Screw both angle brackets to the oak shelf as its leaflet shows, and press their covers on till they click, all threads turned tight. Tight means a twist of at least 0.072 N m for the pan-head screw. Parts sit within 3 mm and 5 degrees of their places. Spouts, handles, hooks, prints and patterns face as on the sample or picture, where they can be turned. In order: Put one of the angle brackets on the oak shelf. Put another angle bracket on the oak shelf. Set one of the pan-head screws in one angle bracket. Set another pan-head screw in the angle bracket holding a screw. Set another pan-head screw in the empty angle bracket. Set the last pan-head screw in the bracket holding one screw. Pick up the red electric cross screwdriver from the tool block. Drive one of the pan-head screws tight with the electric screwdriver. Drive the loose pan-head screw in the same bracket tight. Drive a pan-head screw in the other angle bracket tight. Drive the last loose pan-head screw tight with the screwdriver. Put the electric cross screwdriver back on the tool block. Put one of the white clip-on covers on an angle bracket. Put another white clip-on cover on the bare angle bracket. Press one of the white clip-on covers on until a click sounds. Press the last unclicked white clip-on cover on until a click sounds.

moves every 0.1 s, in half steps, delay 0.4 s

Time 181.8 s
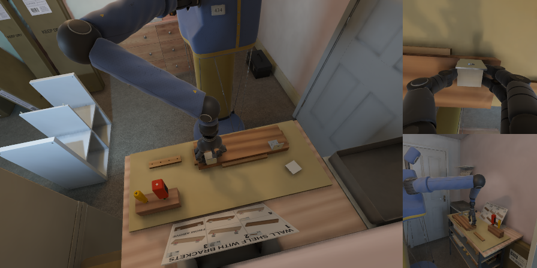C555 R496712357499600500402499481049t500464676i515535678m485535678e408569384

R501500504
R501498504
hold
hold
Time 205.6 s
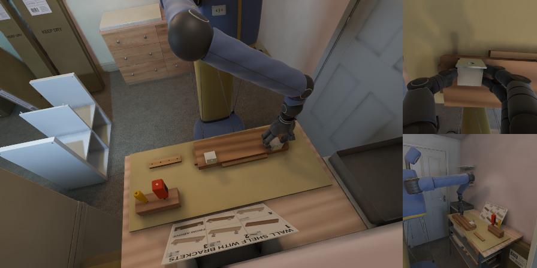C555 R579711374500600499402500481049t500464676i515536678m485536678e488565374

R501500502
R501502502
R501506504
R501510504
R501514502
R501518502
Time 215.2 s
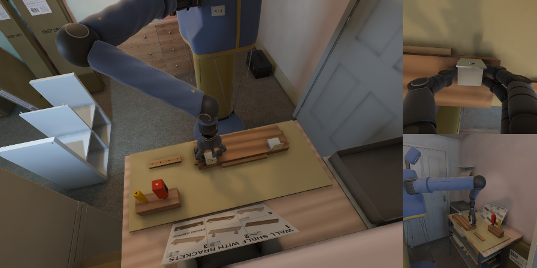C555 R496711358500600499402500481052t500463677i515538678m485537679e405571384

Rt500523493
Ri500480495m500481495
Rt500522493
R501494502i500481496m500482496
R501490504
R500484504
R500480506t500521494
R501480504
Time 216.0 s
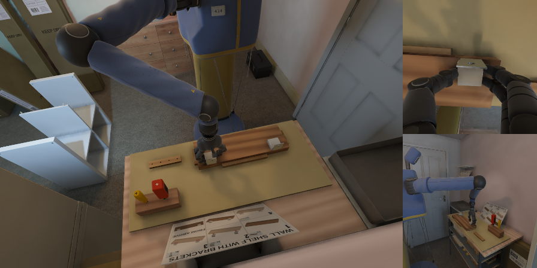C555 R496711358500600499402500481049t500465676i515536678m485536678e405571384

hold
R501498502
R503508501
R502512499
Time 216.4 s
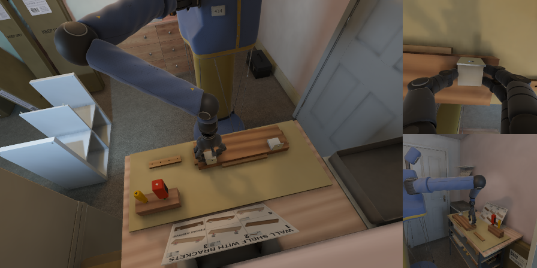C555 R496708358500600499402500481049t500465676i515536678m485536678e404569385

R502510499
R501508502
R501504504
R501502504
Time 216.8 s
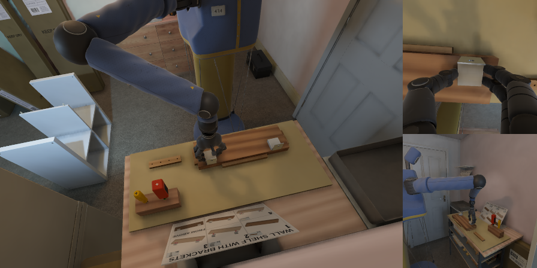C555 R496708358500600499402500481049t500465676i515536678m485536678e405570385

hold
Rt500520494i500482496m500483496
hold
hold
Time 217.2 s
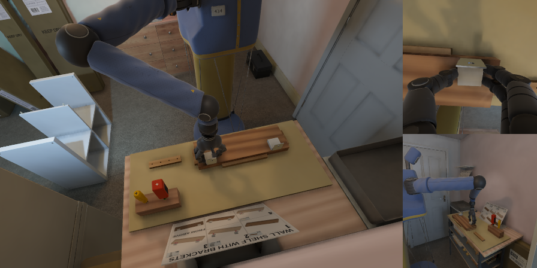C555 R496711358500600499402500481049t500464676i515536678m485536678e405571385

R501498504
R501500504
R501504504
R501506502
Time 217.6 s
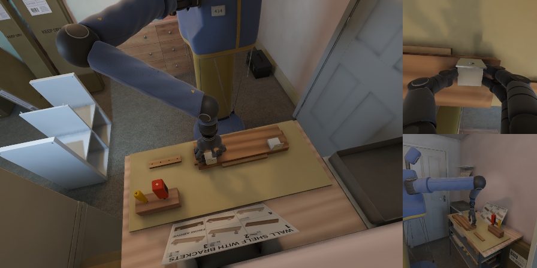C555 R496711358500600499402500481049t500464676i515536678m485536678e405572385

R501510502
R501512502
R501514504
R501518504t500521494i500481495m500482496
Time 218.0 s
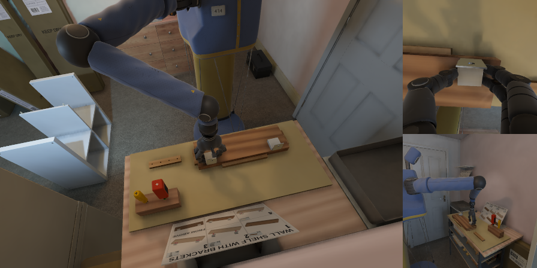C555 R496711358500600499402500481049t500464676i515536678m485536678e405572384

R501518504t500523493
R501520504
Rt500524493i500480496m500481496
Rt500525493m500480496
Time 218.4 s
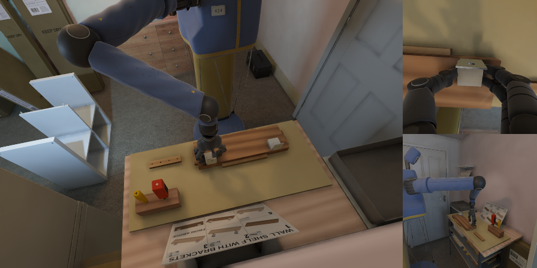C555 R496712358500600499402499481049t500464676i515536678m485536677e405572384

Rt500525492i500479495m500479495
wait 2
R501516502
R501512502
R500508504
R500502504
R501498504
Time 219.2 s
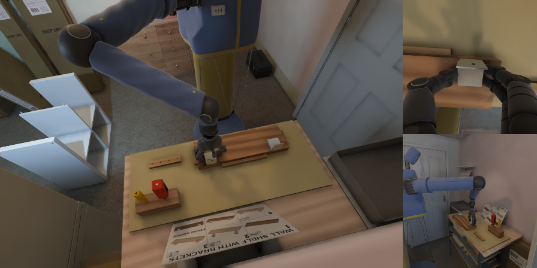C555 R496712358499600499402499481049t500465676i515536677m485536677e406572384

R501496504
hold
hold
hold
hold
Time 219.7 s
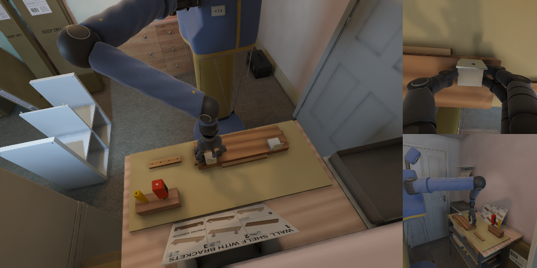C555 R496712358499600499402499481049t500465676i515536677m485536677e406572384

R501498502t500519495i500484497m500484497
Rt500507498i500494499m500495499
Rt500499500i500501500m500501500
Rt500498500i500502500m500502500
Rt500497500i500503500m500503500
Rt500497500i500504500m500504500
Ri500503500m500503500
Rm500503500
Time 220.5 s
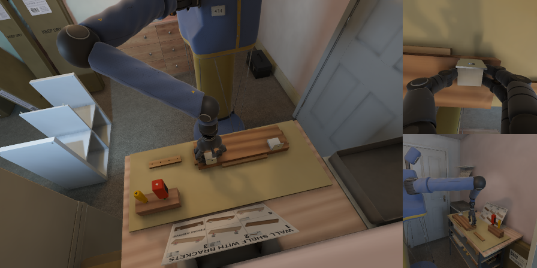C555 R496712358500600499402500481052t500463676i515537678m485537678e405572384

hold
Rm500502500
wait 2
R501494504m500500501
R501488504m500499500
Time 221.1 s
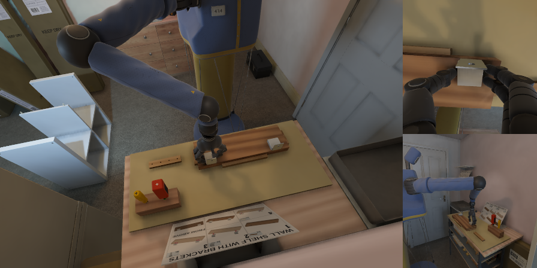C555 R496712358500600499402500481059t500459676i515541678m485542677e405572384

R501476504t500499500
R501466508497500499500t500495500i500504500m500503500
R498454516493500498500t500494500i500505500
R495446526489500498500e469474519
R494442534484498498500m500502500e462468523
R493440543479500495500e453474529
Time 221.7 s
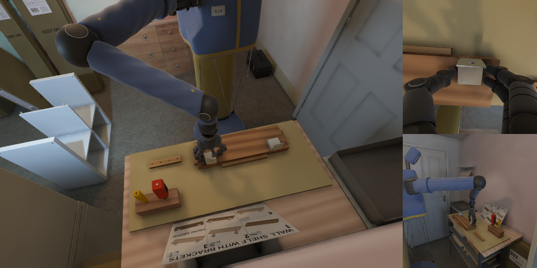C555 R496710358500600499402500481059t500459676i515541678m485541678e405571385

R491440549474500495500e450480532
R493440548474500495500e456480530
R493448543477500496500e467482526
R495454538481500496500e470486522
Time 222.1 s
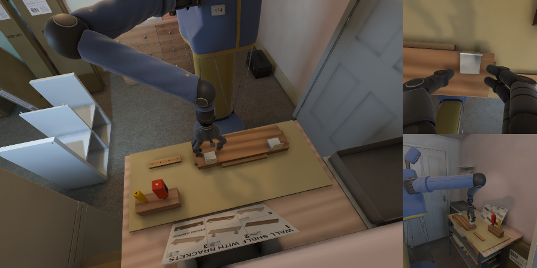C555 R495699362502600491402500480068t500454676i515545678m485545678e398565389

R496466529486500497500e477492518
R499476520491500499500
R500488511496500500500
R502494506498500501500
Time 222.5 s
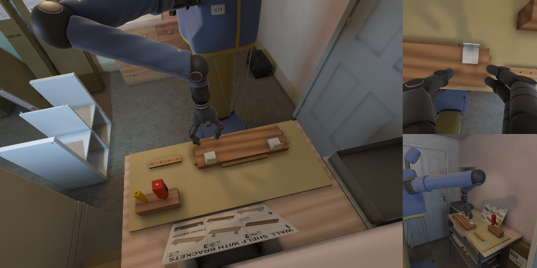C555 R493686372506596472402500480069t500454676i515545678m485545678e389559395

R501496504
R501496504
hold
hold
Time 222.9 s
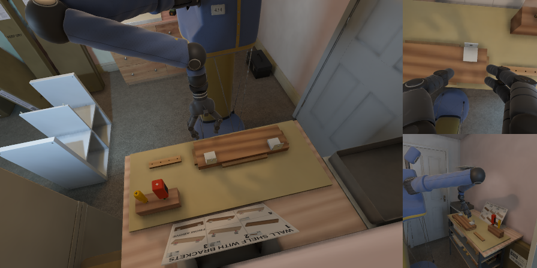C555 R492682375507594466402500480069t500454676i515545678m485545678e388558396

hold
hold
hold
hold
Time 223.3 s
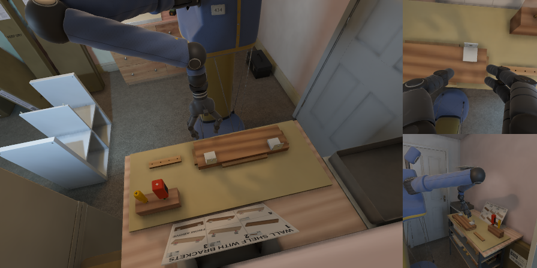C555 R492682375507594466402500480069t500454676i515545678m485545678e388557396

hold
hold
hold
hold
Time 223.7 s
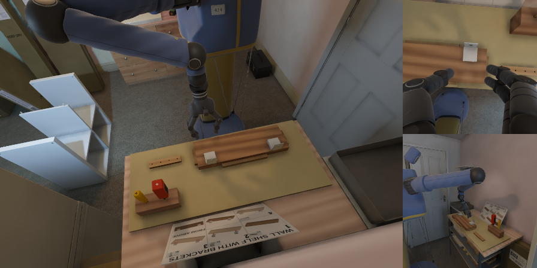C555 R492682375507594466402500480069t500454676i515545678m485545678e388557396

hold
hold
hold
hold
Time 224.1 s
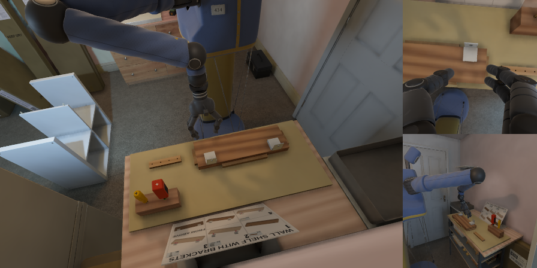C555 R492682375507594466402500480069t500454676i515545678m485545678e388557396

done
